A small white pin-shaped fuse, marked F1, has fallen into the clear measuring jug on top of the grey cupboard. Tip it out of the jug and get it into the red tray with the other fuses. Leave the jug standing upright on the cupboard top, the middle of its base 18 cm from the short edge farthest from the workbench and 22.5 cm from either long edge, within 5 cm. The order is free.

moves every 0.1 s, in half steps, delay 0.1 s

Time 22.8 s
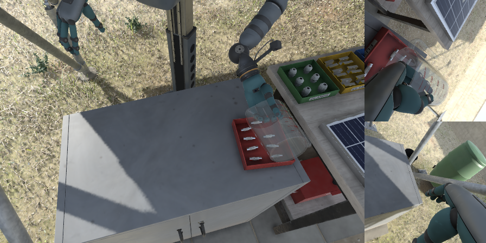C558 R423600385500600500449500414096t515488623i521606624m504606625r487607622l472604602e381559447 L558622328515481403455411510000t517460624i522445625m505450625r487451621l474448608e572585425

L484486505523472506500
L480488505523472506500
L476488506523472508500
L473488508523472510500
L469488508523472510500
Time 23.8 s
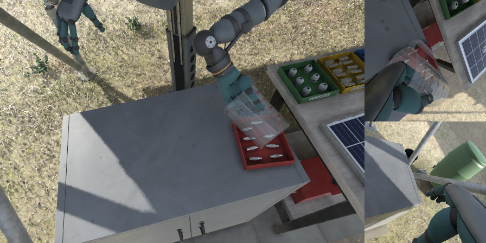C558 R423600385500600500449500414096t515488623i521606624m504606625r487607622l472604602e381559447 L544618332561529426484413453000t517460624i522445625m505450625r487451621l474448608e556576396

L452486508517472517500
L450486508515472517500
L448488508515472519500e449480466
L448490508516472521500e450480470
L448492506514472521500e450488472
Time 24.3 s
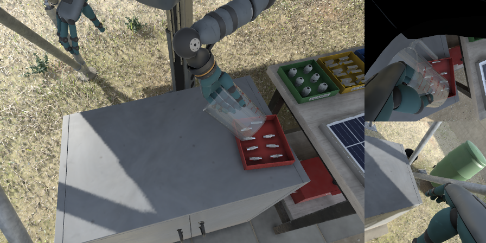C558 R423600385500600500449500414096t515488623i521606624m504606625r487607622l472604602e381559447 L530616334570551451514422439000t517460624i522445625m505450625r487451621l474448608e543571386

L446496506512472521500e450492474
L444500504510474521500
L444502504510474523500
L444504504508472523500
L444504502506472524500
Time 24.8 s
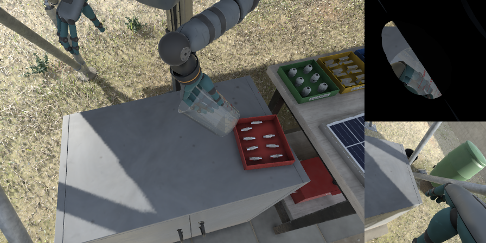C558 R423600385500600500449500414096t515488623i521606624m504606625r487607622l472604602e381559447 L515617335567570476546435440000t517460624i522445625m505450625r487451621l474447608e531570381

L444502500506474524500
L442502500506474526500
L442502500504472526500
L444502500502472524500
L446500498500474524500
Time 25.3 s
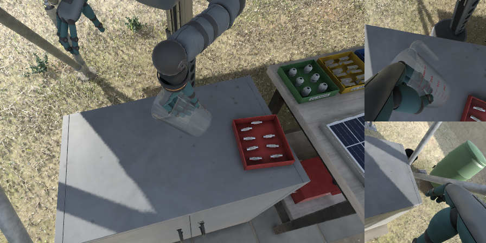C558 R423600385500600500449500414096t515488623i521606624m504606625r487607622l472604602e381559447 L498619335553585495574451453000t517460624i522445625m505450625r487451621l474447608e523571378

L446502498498474526500
L444502498498472526500
L446502496498472526500
L447502494496472524500
L447504494494472525500
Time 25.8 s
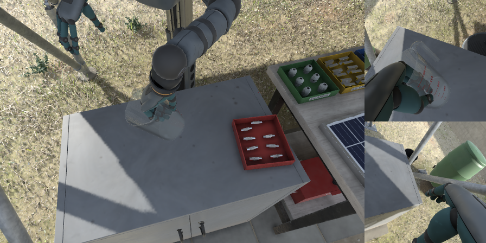C558 R423600385500600500449500414096t515488623i521606624m504606625r487607622l472604602e381559447 L482620333531595505593471476000t517460624i522445625m505450625r487451621l474447608e522574377

L448506496492472525500
L449504494490472525500
L447506492490474525500
L443510492488474523500
L439512489488472523500e508514501
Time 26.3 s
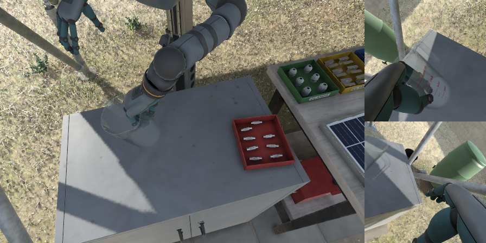C558 R423600385500600500449500414096t515488623i521606624m504606625r487607622l472604602e381559447 L468623330510599503600490501000t517460624i522445625m505450625r487451621l474447609e526578378

L435516485486472523500m500503498r502507496l501502499e500510500
L426524481486474521500
L424534480487478517500
L443546484491486511500r501505497
L465550491
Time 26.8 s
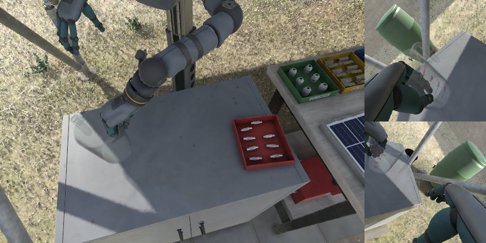C558 R423600385500600500449500414096t515488623i521606624m504606625r487607622l472604602e381559447 L447632324492599491596510525000t517460624i522445625m504450625r489451621l474447608e523583378

L486544497
L496532502r500504498l500501500
L500516504
L500502506
hold
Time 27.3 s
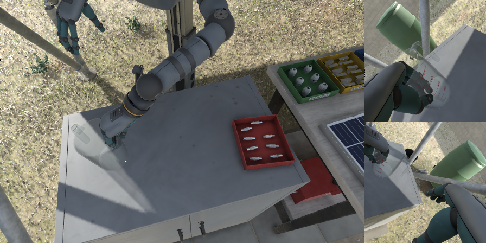C558 R423600385500600500449500414096t515488623i521606624m504606625r487607622l472604602e381559446 L446639323492599491596511525000t517460624i522445625m504450625r488450621l474446609e520587377

Lr501506497l500502499
Lt497477490i498515494m500503499r501504498
L500502504t497492497i499505498m500501500r500501499l500501500
L500504504t500501500i500499500m500499500r500499500l500499500
L498502504t499501500i501499500r500498500l500498500
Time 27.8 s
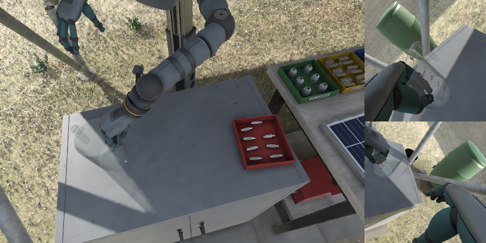C558 R423600385500600500449500414096t515488623i521606624m504606625r487607622l472604602e381559447 L446640323492599491596511525000t518461624i521444625m504449625r488449621l475446609e520587377

L498496504t499502500i501498500m500498500r500498500l500497500
L498480504t499502500i500498500m500497500r500497500l500497500
L500460504t499505500i500495500m500492500r500493500l499493501
L500436504t498512500i500489500m500488500r500490500l500492500
L500420506t498515500i500485500m500483500r500486500l499488501
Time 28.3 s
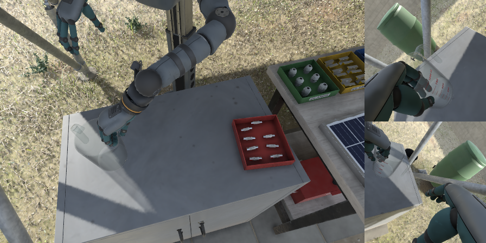C558 R423600385500600500449500414096t515488623i521606624m504606625r487607622l472604602e381559447 L446632323491599490596511525013t517468624i522438626m504441625r488442621l474438609e521584377

L500410506t499517500i499483500m500481501r499484501l499483500e496458496
L503408508t499517500i499483500m500485501r499481501l499482501e494456498
L508412521t500518500i499483500m500483500r499479500l499480499e504458502
L517422537t500518500i500483500m500482500r500483501l499483497e525468508
L526450554t500513500i500488500m500484500r500484500l499488497
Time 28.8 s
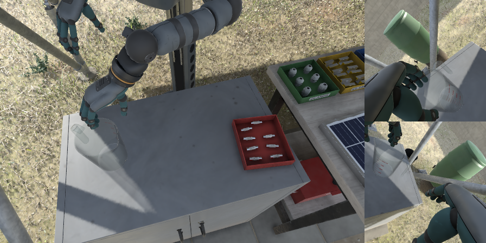C558 R423600385500600500449500414096t515488623i521606624m504606625r487607622l472604602e381559446 L448609326492599490596511525068t515495625i521410626m504413626r487413622l473410609e525573378

L531476566l500493497
L526492558r500495499
L517498539
L508500521
hold
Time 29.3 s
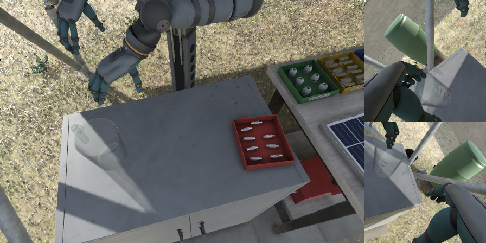C558 R423600385500600500449500414096t515488623i521606624m504606625r487607622l472604602e381559446 L454606338491599490596511525083t515502625i521404626m504404626r487404622l474407608e536573382

hold
hold
hold
hold
hold
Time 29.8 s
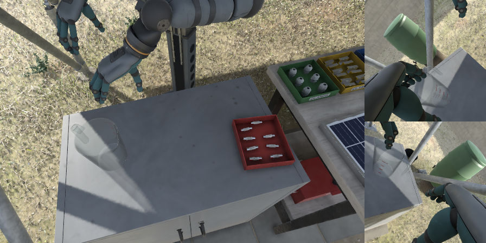C558 R423600385500600500449500414096t515488623i521606624m504606625r487607622l472604602e381559446 L454606338492599490596511525083t515502625i521404626m504404626r487404622l474407608e536573382

hold
hold
hold
hold
hold
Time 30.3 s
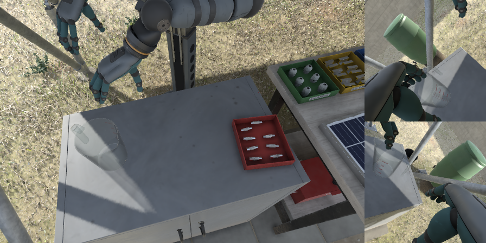C558 R423600385500600500449500414096t515488623i521606624m504606625r487607622l472604602e381559446 L454606338492599491596511525083t515502625i521404626m504404626r487404622l474407608e536573382

done
